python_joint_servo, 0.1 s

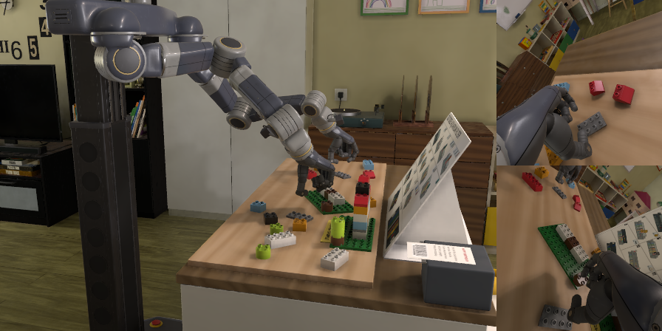R joints -47 88 119 83 -51 -67 -109, 529 -49 65, 0 0 -100, 59 81 0, 20, tips 16 22 106, 17 71 107, 6 43 73, -10 40 65, -22 39 59. L joints 52 48 -72 82 12 -80 62, 566 351 56, -1 0 -100, -73 -68 1, 23, tips 17 -20 106, 17 -73 107, 6 -44 74, -10 -40 65, -22 -39 59. Torso joints 599. Base. Camera 716 -1287 456, -27 93 -24, 96 28 -1
right.servo_j([-0.819, 1.537, 2.077, 1.453, -0.887, -1.174, -1.899])
right.gripper.move(0.020)
right.move_thumb(0.016, 0.022, 0.106)
right.move_index(0.017, 0.071, 0.107)
right.move_middle(0.006, 0.043, 0.073)
right.move_ring(-0.010, 0.040, 0.065)
right.move_little(-0.022, 0.039, 0.059)
left.servo_j([0.911, 0.830, -1.249, 1.425, 0.218, -1.405, 1.086])
left.gripper.move(0.023)
left.move_thumb(0.017, -0.020, 0.106)
left.move_index(0.017, -0.073, 0.107)
left.move_middle(0.006, -0.044, 0.074)
left.move_ring(-0.010, -0.040, 0.065)
left.move_little(-0.022, -0.039, 0.059)
torso.move(0.599)
base.move(0.000, 0.000, 0.000)

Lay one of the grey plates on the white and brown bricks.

right.servo_j([-0.765, 1.506, 2.052, 1.465, -0.901, -1.308, -2.037])
right.gripper.move(0.017)
right.move_thumb(0.017, 0.023, 0.106)
right.move_index(0.017, 0.070, 0.107)
right.move_ring(-0.010, 0.040, 0.066)
right.move_little(-0.021, 0.039, 0.058)
left.move_thumb(0.017, -0.021, 0.106)
left.move_ring(-0.010, -0.040, 0.066)
left.move_little(-0.021, -0.039, 0.059)
